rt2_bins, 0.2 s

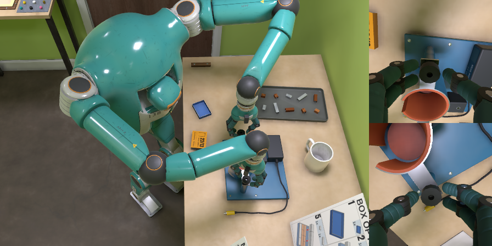R 516 31 123, 1 0 -100, 96 28 1, 32, tips 0 -25 146, 12 24 146, -12 25 146. L 384 162 121, 7 -5 -100, 66 75 1, 33, tips 0 26 146, 12 -24 147, -12 -25 146. Base. Camera 742 -474 1262, -39 38 -84, 71 70 -2

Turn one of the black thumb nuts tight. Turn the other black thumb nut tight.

0 128 127 126 129 128 209 190 128 128 128 128 128 128 128 128 128 127 128 126 124 132 207 189 128 128 128 128 128 128 128 128 128 128 128 128
